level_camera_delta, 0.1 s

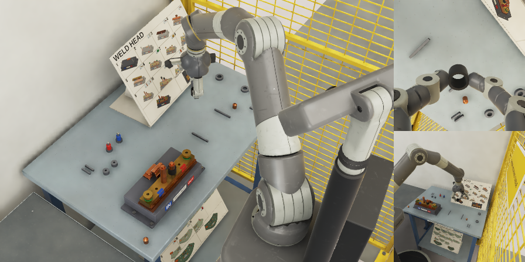R -1 1282 1317, -2 100 6, -18 -6 98, 22, tips 0 -25 175, 30 108 170, 0 20 178, -30 100 174. Camera 1446, 0 75 66, 100 0 0

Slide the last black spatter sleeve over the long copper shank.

R488475457499481499486t500510497i500500500m500486495r500495502
